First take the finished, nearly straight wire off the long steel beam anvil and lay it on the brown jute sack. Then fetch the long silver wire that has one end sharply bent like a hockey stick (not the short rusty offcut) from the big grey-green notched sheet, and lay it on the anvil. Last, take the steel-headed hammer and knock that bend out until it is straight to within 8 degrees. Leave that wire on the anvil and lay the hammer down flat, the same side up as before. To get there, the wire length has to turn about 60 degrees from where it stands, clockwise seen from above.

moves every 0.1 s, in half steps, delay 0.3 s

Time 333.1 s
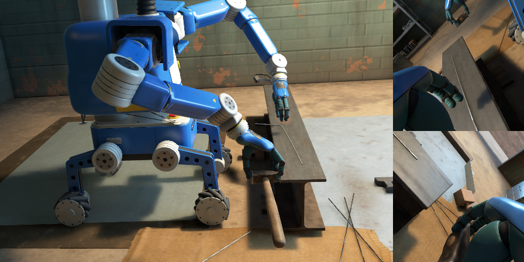C520 R537633524499599490600500492058t515512625i525580625m500591626e452549484 L575633650502599487490513599060t515490624i521416626m504415625e536529723

L492504522500460500500
L492504520498458500500
L491506518498460502500
L489510518496460503500
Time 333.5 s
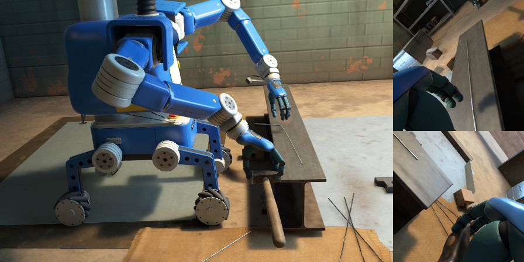C520 R537633524499599490600500492058t515512625i525580625m500591626e452549484 L574633654505599488464513592060t515490624i521416626m504415625e530530729

L489512516495460505500
L487514517495460507500
L487512515495460507500
L487514515493460505500
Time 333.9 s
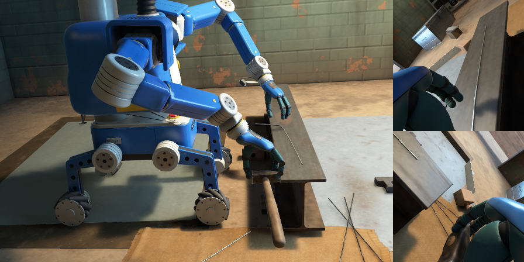C520 R537633524499599490600500492058t515512625i525580625m500591626e452549484 L572634658507599488440513579060t515490624i521416626m504415625e524534736

L487514515493460505500
L487514515493462507500
L488512512495466507500
L490510510497474505500
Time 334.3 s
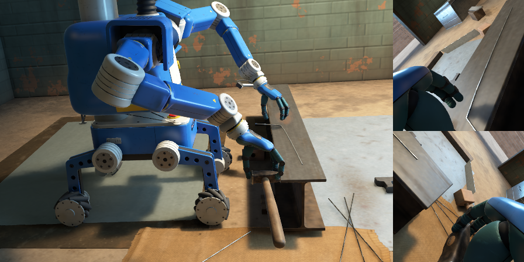C520 R537633524499599490600500492058t515512625i525580625m500591626e452549484 L570637661506599487420513559060t515490624i521416626m504415625e518540741

L493508507496480503500
hold
hold
hold
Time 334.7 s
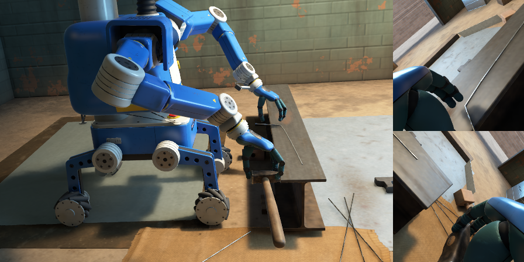C520 R537633524499599490600500492058t515512625i525580625m500591626e452549484 L567639663505599484408510539060t515490624i521416626m504415625e516545743

L493508495500502500500
L490516490500504500500
L490522492
L495520497
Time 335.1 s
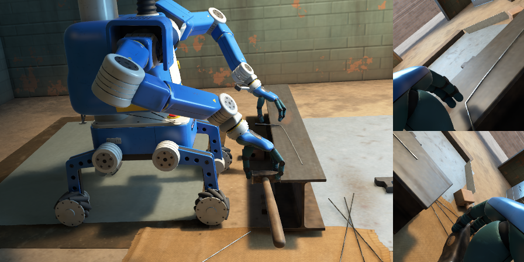C520 R537633524499599490600500492058t515512625i525580625m500591626e452549484 L567639664505599483407510535060t515490624i521416626m504415625e515546743

L500512500
L500506500
hold
hold
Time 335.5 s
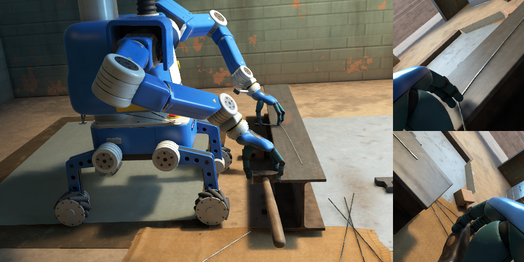C520 R537633524499599490600500492058t515512625i525580625m500591626e452549484 L566643662504599484407510536060t515490624i521416626m504415625e516548742

hold
L498502488500502500500
L496504476
L495504462500504500500
L494504458500504500500
L493504452500504500500
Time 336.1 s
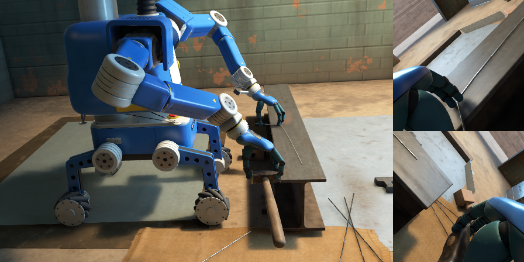C520 R537633524499599490600500492058t515512625i525580625m500591626e452549484 L566643662504599484407510536060t515490624i521416626m504415625e516549742

L492504447500504500500
L491504443498506500500
L490504439498506500500
L490504435500506500500
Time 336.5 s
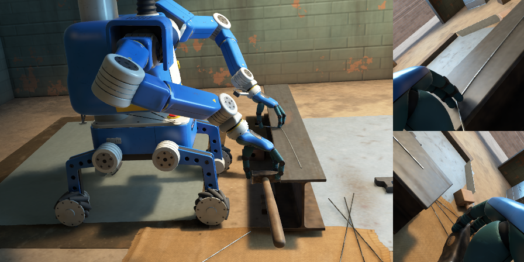C520 R537633524499599490600500492058t515512625i525580625m500591626e452549484 L565643654504599484408510538059t515490624i521416626m504416625e520552739

L489504433500506502500m500499501
L489504431500506502500
L489504431498506502500
L489506431500506500500
